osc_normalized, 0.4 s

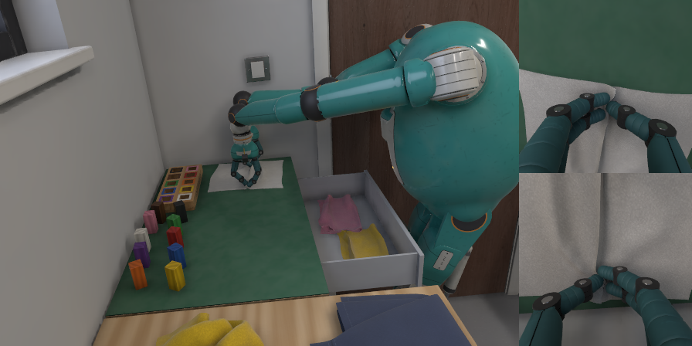R 618 -158 814, 1 0 -100, 97 23 1, 0, tips 0 -11 142, 12 -1 144, -12 7 143. L 582 9 814, -1 0 -100, 97 22 -1, 0, tips 0 10 142, 12 -3 144, -12 -7 144. Base. Camera 225 1232 1415, 23 -88 -41, -97 -21 -10

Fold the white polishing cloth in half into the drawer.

[0.002, 0.002, -0.004, 0.000, 0.000, 0.000, 1.00, 0.000, 0.007, 0.002, 0.000, -0.009, 0.003, 0.000, -0.009, 0.002, 0.000, 0.000, 0.000, 0.000, 0.000, 0.000, 1.00, 0.000, -0.007, 0.003, 0.000, 0.000, 0.000, 0.000, 0.012, -0.001, 0.000, 0.000, 0.000]
